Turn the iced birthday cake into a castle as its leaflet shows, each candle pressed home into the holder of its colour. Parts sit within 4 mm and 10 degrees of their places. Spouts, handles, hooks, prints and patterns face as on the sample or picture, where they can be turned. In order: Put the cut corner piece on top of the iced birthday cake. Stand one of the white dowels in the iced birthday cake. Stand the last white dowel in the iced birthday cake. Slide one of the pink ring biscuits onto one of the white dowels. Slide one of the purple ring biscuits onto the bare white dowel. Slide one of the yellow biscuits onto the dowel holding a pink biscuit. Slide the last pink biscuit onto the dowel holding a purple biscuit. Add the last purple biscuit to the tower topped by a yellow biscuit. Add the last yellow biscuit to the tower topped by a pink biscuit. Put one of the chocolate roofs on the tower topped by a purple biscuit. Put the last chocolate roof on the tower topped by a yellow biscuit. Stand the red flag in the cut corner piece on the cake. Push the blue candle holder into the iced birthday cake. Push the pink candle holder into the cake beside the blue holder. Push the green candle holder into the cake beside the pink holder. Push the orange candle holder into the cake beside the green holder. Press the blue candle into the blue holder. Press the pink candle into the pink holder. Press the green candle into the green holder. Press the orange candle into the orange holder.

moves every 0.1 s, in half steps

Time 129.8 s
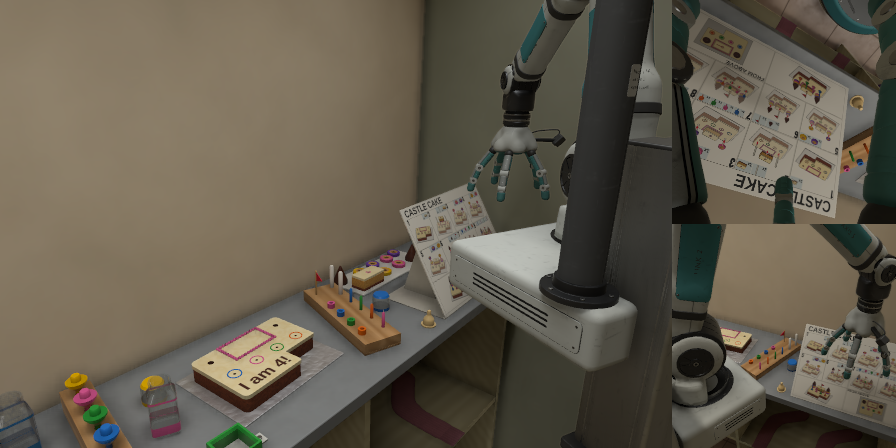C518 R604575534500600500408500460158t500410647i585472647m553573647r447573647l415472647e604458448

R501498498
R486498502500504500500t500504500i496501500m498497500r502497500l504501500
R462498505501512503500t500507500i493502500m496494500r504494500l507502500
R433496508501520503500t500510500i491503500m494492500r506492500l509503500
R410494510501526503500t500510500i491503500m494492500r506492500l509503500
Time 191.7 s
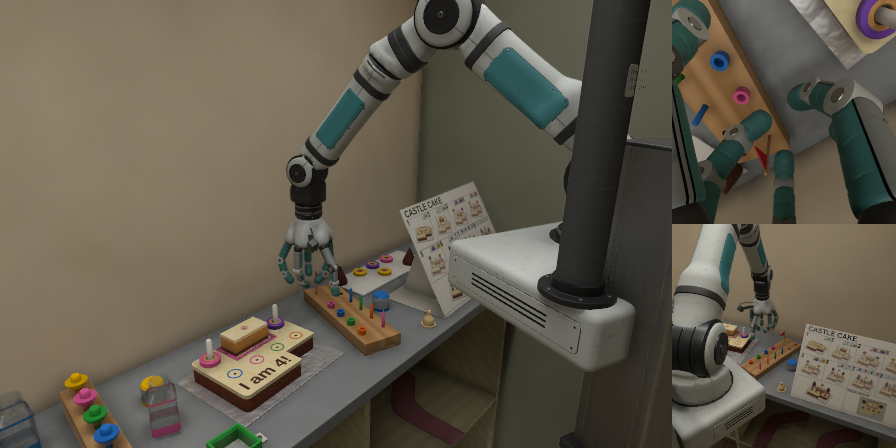C518 R485618501500600500432500573102t500417647i517495647m527537647r472540647l483494647e548485462

R563490584500508500500
R562490585500508500500
R563490584501508498500
R563492584503508499500
R563490584502510501500
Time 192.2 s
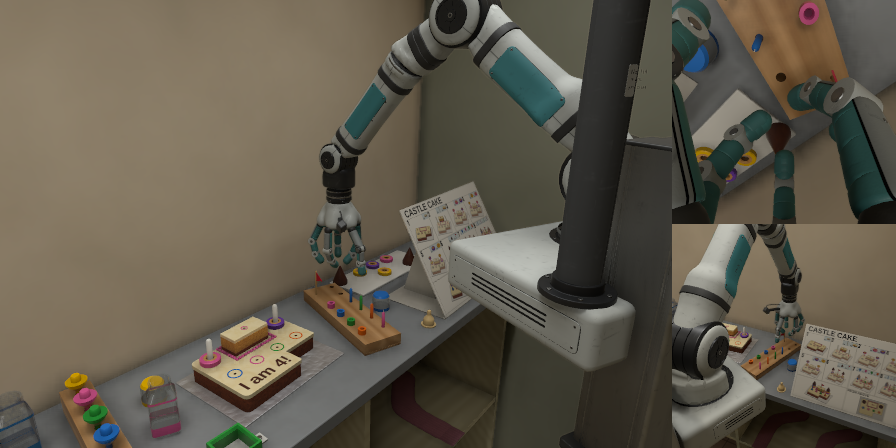C518 R502616525500600500438500578102t500417647i517495647m527537647r472540647l483494647e556484473

R565490585500510500500
R565492585501508498500
R562494585501508498500
R563498584500508500500
R563508584502508501500
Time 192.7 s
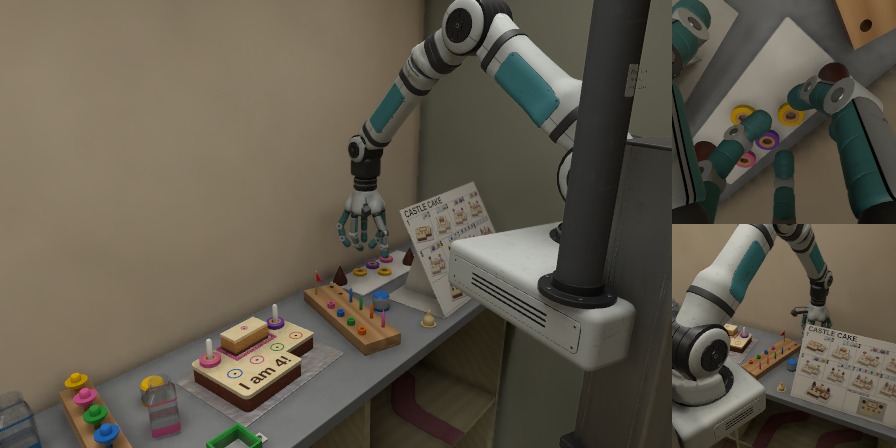C518 R519615549500600499445500583102t500417647i517495647m527537647r472540647l483494647e564487484

R560522580503510499500
R557540574501510498500
R546562559500508500500
R534576544502508501500
R521570524502506501500
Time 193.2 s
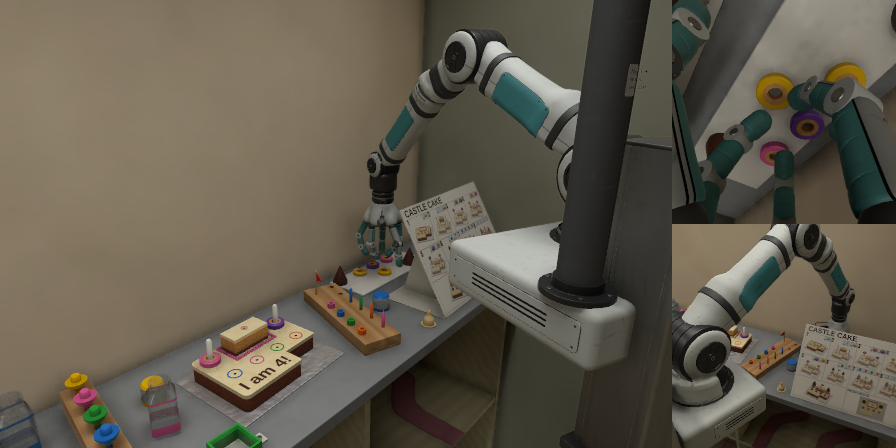C518 R531631565500600499452501588102t500417647i517495647m527537647r472540647l483494647e568500497

R510552507502504501500
R504526500
R503506499
hold
hold
Rt500520502i506498500m496495501r504493500l494498500
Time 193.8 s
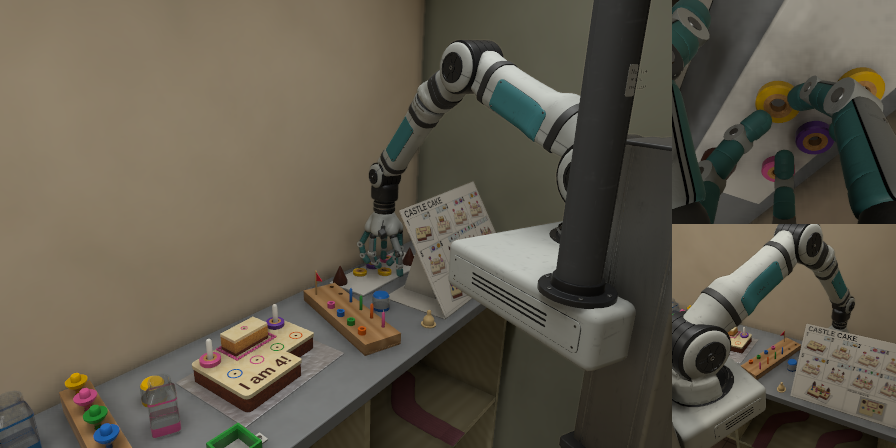C518 R531636566500600500453500588102t500417647i517495647m527537647r472540647l483494647e567505499

Rt500526503
Rt500526502m496494501l494498500
Rt500523499m495493500r502498500l494498499
Rt500521498m495493499l494498499
Rt500519498m495492499l494498499
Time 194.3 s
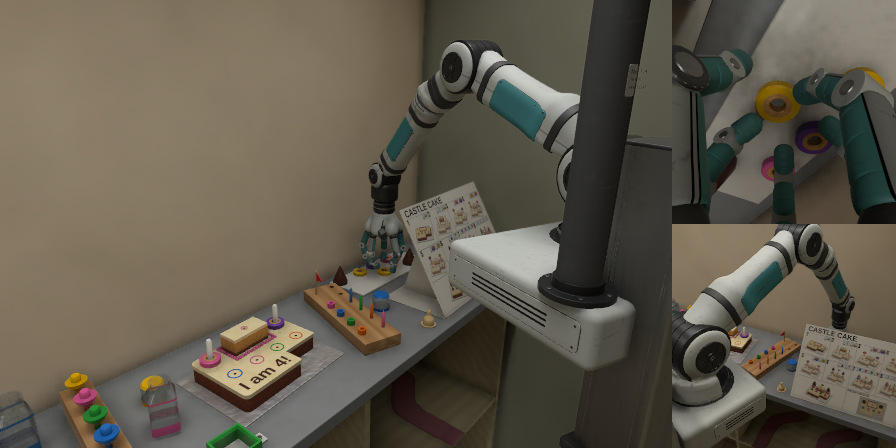C518 R531636566500600500453500588065t500455648i523493647m521529648r476533647l475492646e567505499

Rt500516498m496494499l493498500
Rl492497501
Rl491497501
Rl492498501
hold
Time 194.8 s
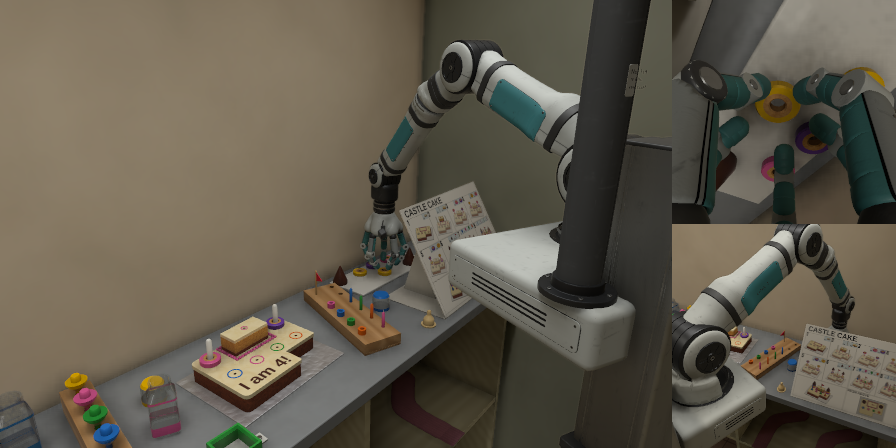C518 R531636566500600500453500588050t500471646i523493647m517523647r476533647l464488646e567505499

hold
R501512498500502500500
R500528496
R502530496
R503524499
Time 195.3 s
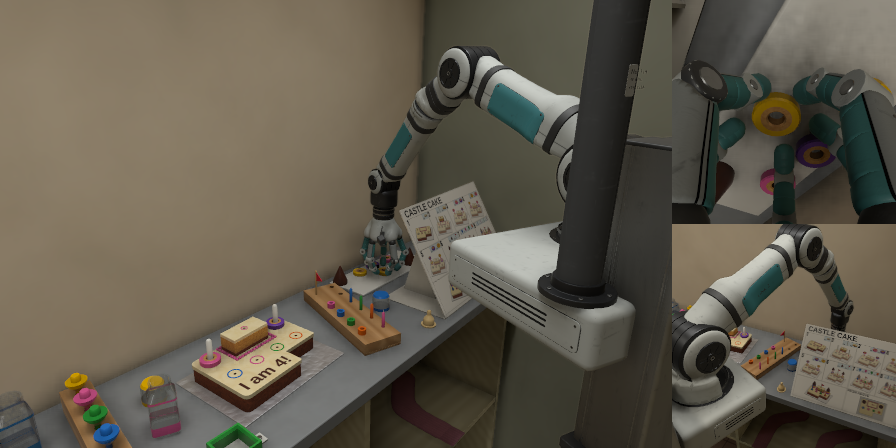C518 R531641566500600500453500589050t500471646i523493647m517523647r476533647l461488647e566508501

R503512499
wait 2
Rl500499500
Rt500501500i498500500m499499500r501499500l502500500
Rt500505500i495501500m497496500r503496500l505501500
hold
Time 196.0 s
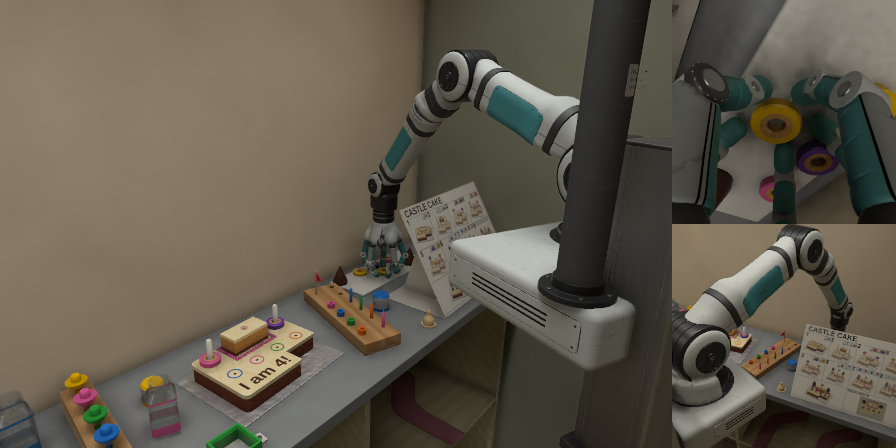C518 R531643566500600500453500588044t500474647i521493647m515521647r477531647l464488647e566509501

Rt500505500i495502500m497496500r503496500l505501500
R503500499t500505500i495502500m497496500r503496500l505502500
Rt500505500i495502500m497496500r503496500
Rt500505500i495502500m497496500r503496500l504502500
Rt500503500i495502500m500500499r500499500l499500500
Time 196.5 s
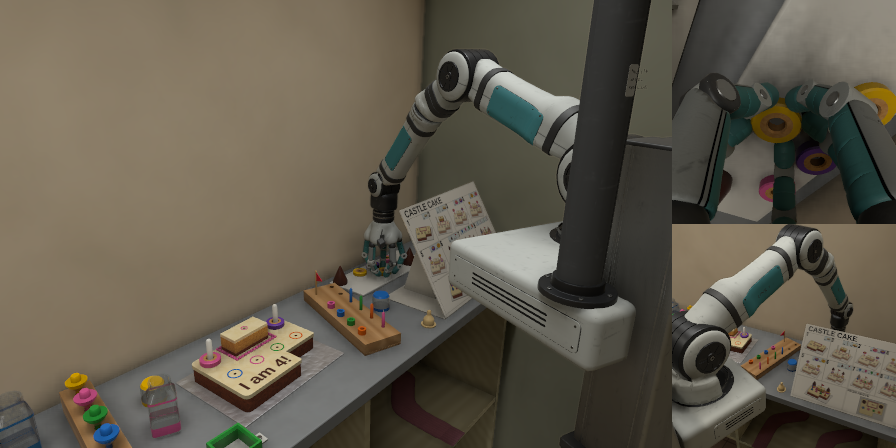C518 R531642566500600500453500588034t500480647i515495647m513517647r480527647l468489647e566509501

Rt500502499i497501498m497497498r502497499l503501499
Rt500505497i493502496m495493496r505493497l509503497
R503502499t500508496i490503493m492490494r509488495l514505495
Rt500508495i489503493m492490494r509488494
Rt500507496l513505495
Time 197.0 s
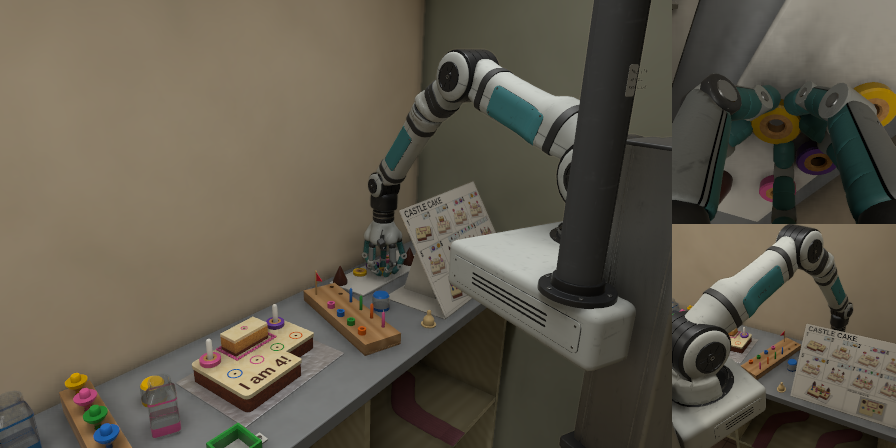C518 R531643566500600500453500589031t500482646i513496646m512515646r481527646l469490646e566509501

Rr508489495l512505495
Rm493492495
R503496499
R501474498
R498446495500498500500
R485424477
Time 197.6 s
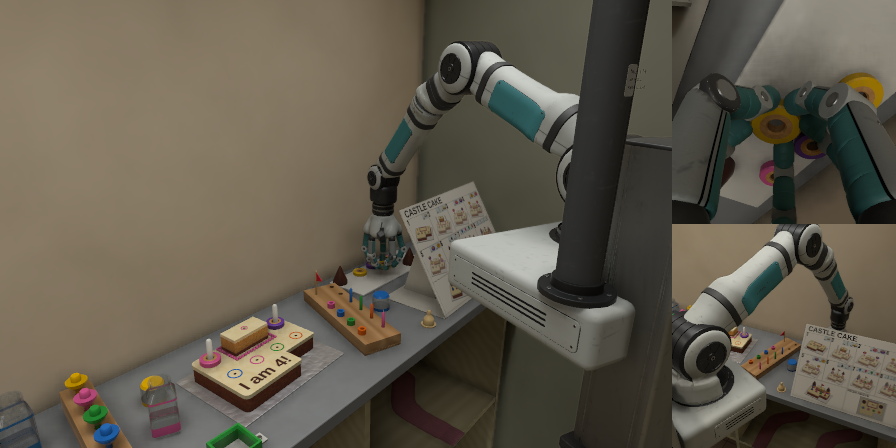C518 R530635565500600500453500588031t500482646i513496646m512515646r481527646l469490646e566505499

R471418456500498500500
R453434438
R442456424500498500500
R435474415
R434484413
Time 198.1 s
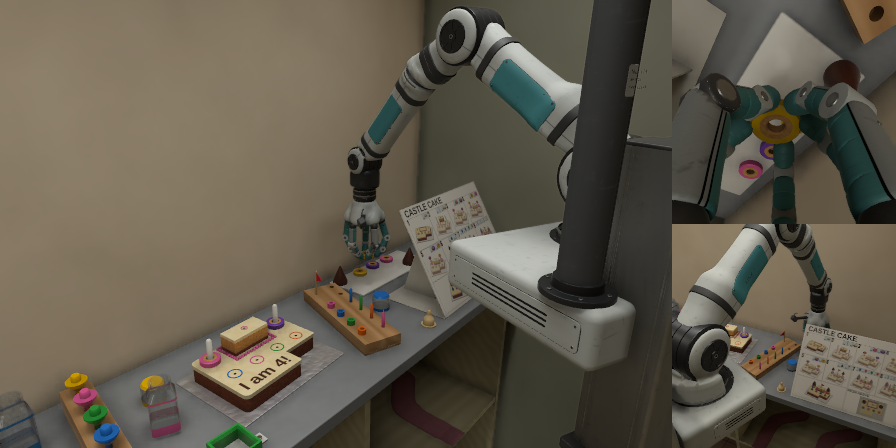C518 R515622546500600501451499587031t500482646i513496646m512515646r481527646l469490646e562491486

R434488413497498501500
R436488414
R436488414500498500500i490502495m492493495
R434488413500496500500
R434488413
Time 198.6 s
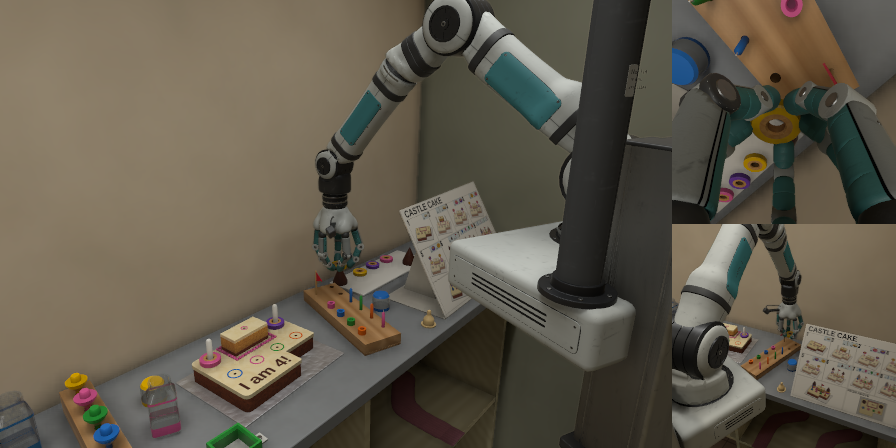C518 R496620522501600501449500586031t500482646i513496646m512515646r481526646l469490646e554487474

R436488414
R436488414499498502500
R434488413
R434488413499498502500
R434488413
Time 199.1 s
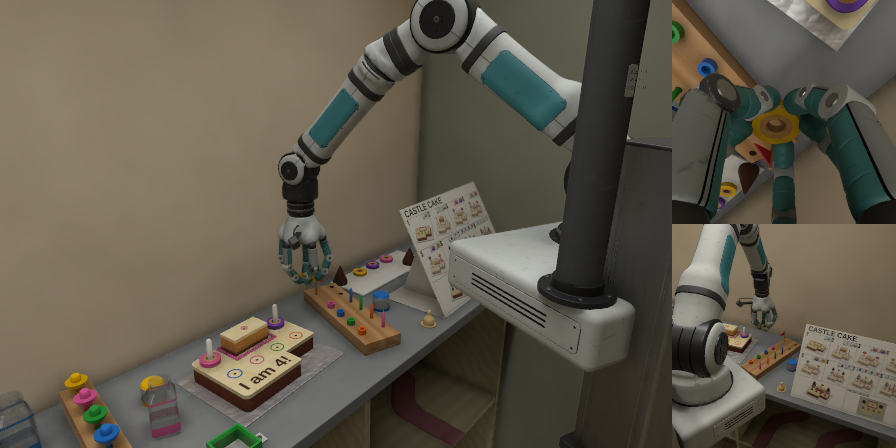C518 R478617498500600501448500585031t500482646i513496646m511515646r481526646l469490646e546486462

R436488414500498500500l512506495
R436488414
R434488415499498502500r509488495
R434488413
R436488414499498502500
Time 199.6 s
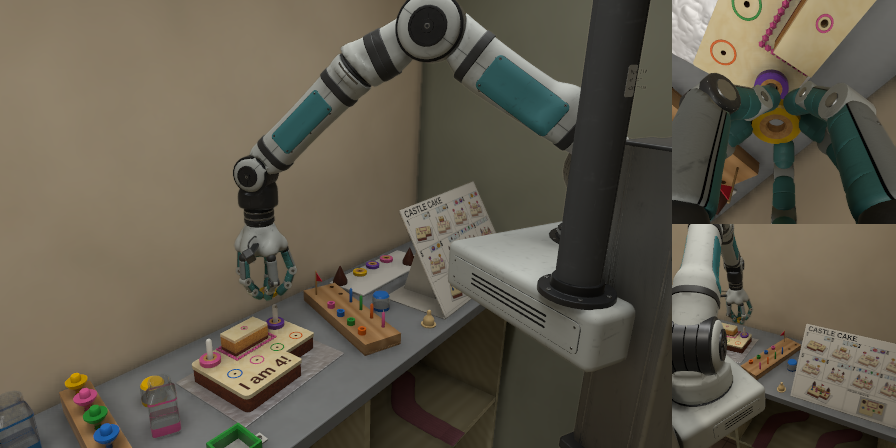C518 R459614474500600501447500585031t500482646i513496646m512515646r481527647l469490646e538489451

R436488414500496500500
R434488413
R434490413499498502500
R437500416
R443514422497498501500
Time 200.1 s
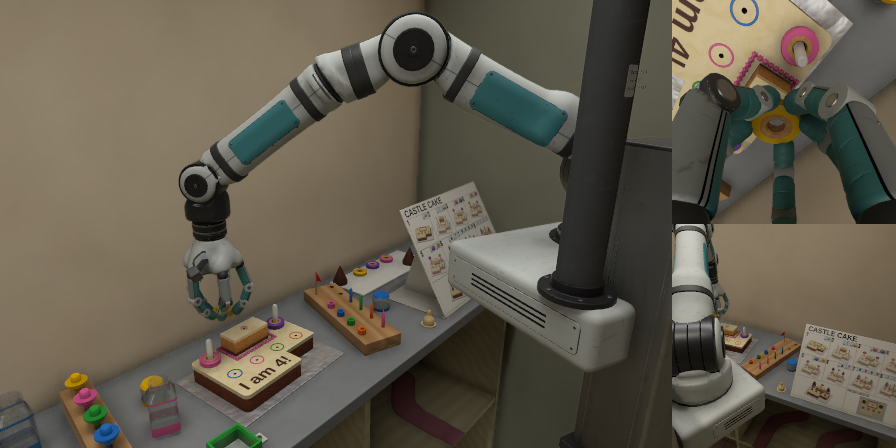C518 R440613451500600500445500584031t500482646i513496646m512515646r481526647l469490646e529498440

R461530444t499506497i491501495m492494496r509488494l513506495
R481536472
R496524491
hold
hold
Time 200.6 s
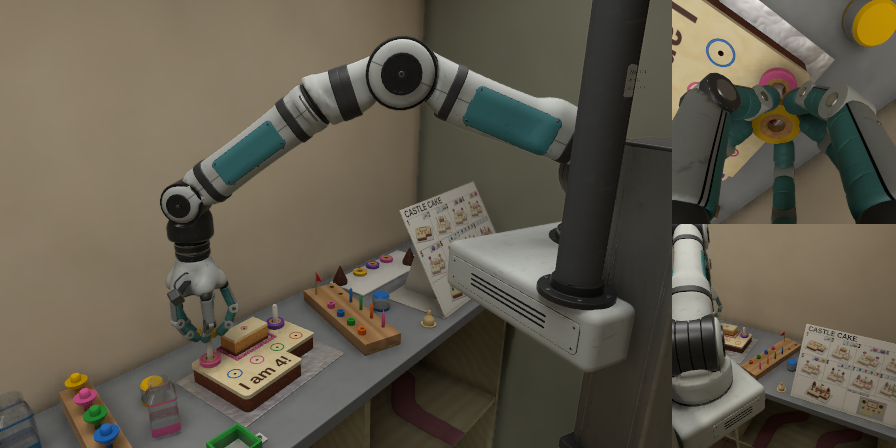C518 R436620445500600500445500583031t500481646i513496646m512516646r481526647l469490646e525506437

hold
R503504499502498501500
R504508500
R504514500
R503520499
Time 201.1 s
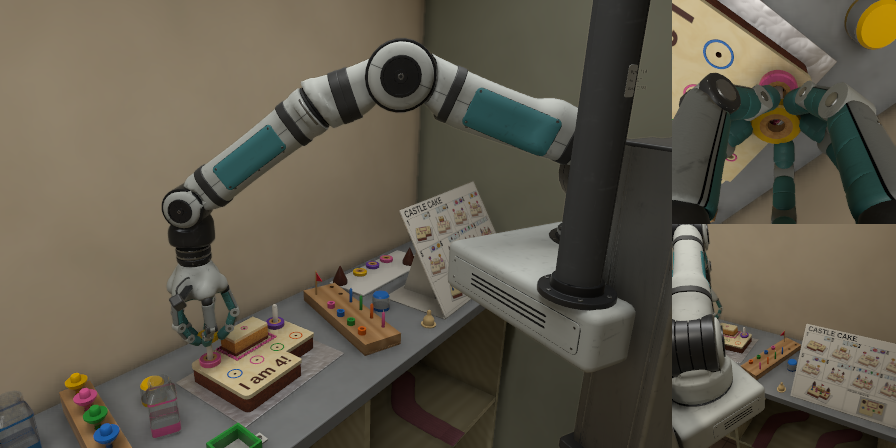C518 R436622445500600500444500583031t500481646i513496646m512516646r481526647l469490646e524507437

R503526499
R503530499
R503532499
R503530499
R503518499
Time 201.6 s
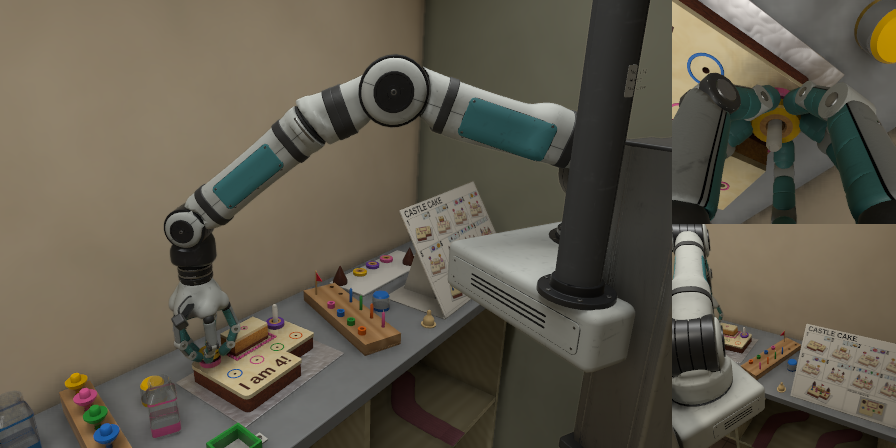C518 R436631445500600500444500583031t500481646i513496646m512516646r481526647l469490646e522512437

R503508499
R503500499
hold
Ri492502496r508488494
hold
Rt500497499i502499500m501502500r499502499l498499499
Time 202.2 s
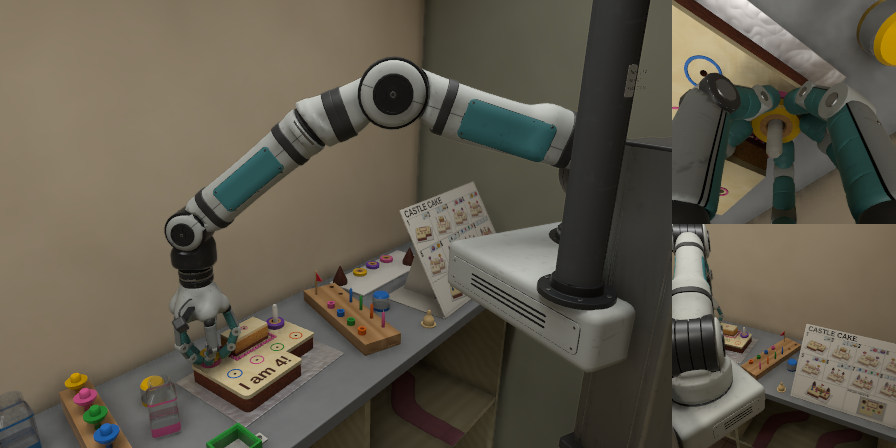C518 R436632445500600500444500583031t500481646i513496646m512516646r481526646l469490646e522513437

hold
Rt500497499i502499500m501502500l498500499
Rt500496500i502499500m501502500r498503500l497500500
Rt500496501i502499500m501502500r498503501l496499501
Ri502499500m501502500r497504501
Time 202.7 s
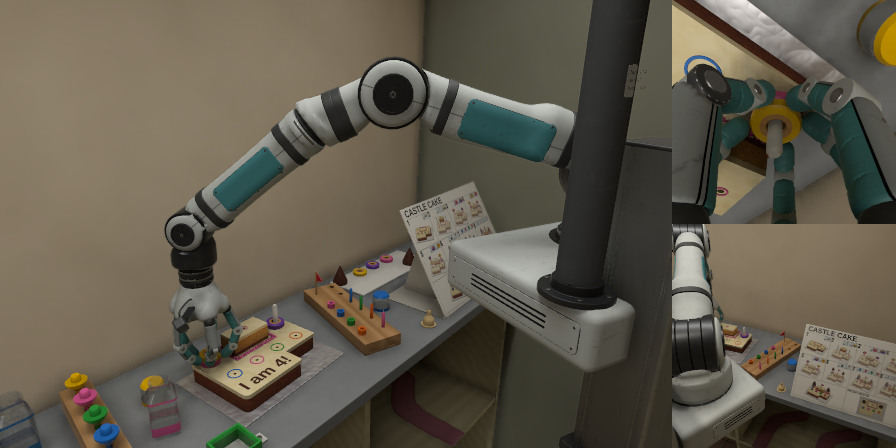C518 R436632445500600500444500583041t500475646i517494646m514519646r478531646l464488646e522513437

Ri502500500m502502500
Rt500499501i503500500m502503500
Rt500499501
Ri503499501
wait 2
R504472500
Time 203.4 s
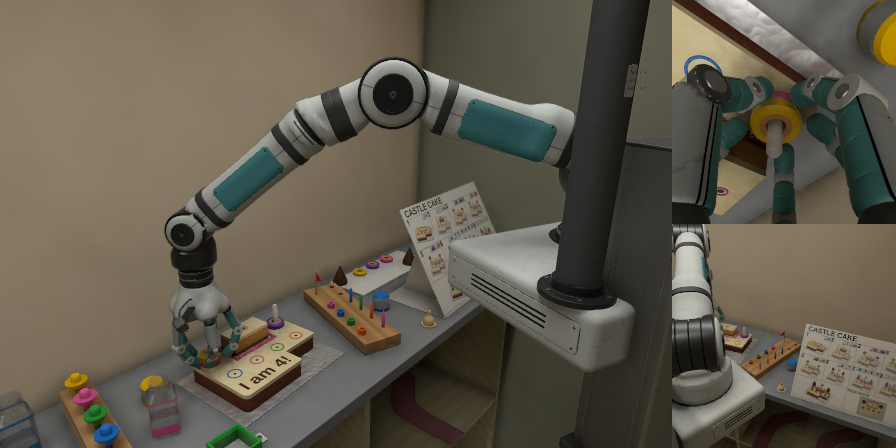C518 R436632445500600500444500583046t500474647i520493647m516521646r477533647l463488647e522513437

R507446504
R520430523500498500500i501500500
R536430543
R548446565500498500500
R559470577500498500500
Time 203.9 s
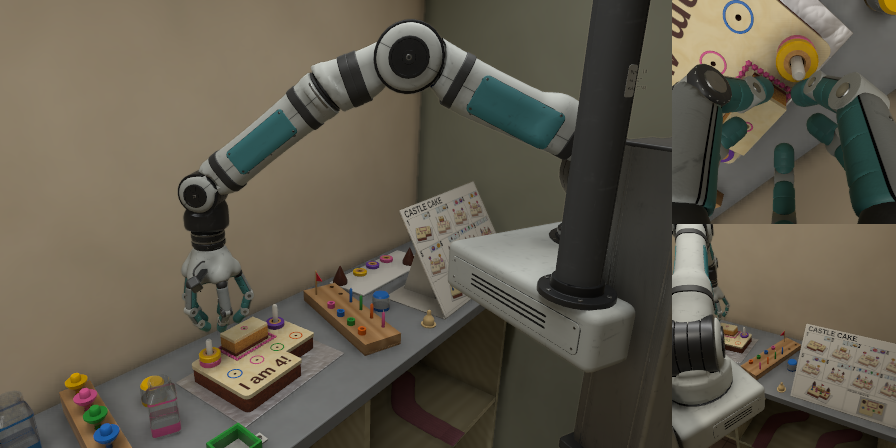C518 R443616454499600500443499582046t500474647i521493647m516522646r477533647l463488647e529499441

R563488584500498500500
R562494585500498500500
R563498584501498498500
R565500585501496498500
R565502585
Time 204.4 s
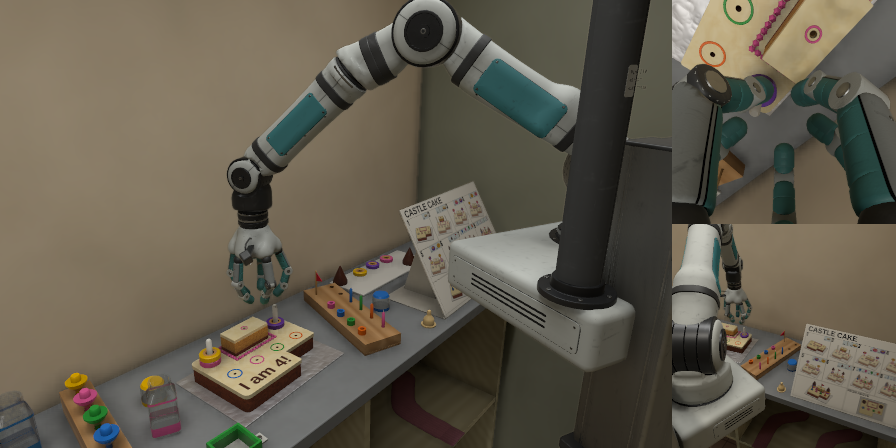C518 R459615478500600500441500580046t500474647i521493647m516522646r476533647l463488647e537491452

R563500584500498500500
R563500584
R565500585502498501500
R565500585
R565500585501498498500
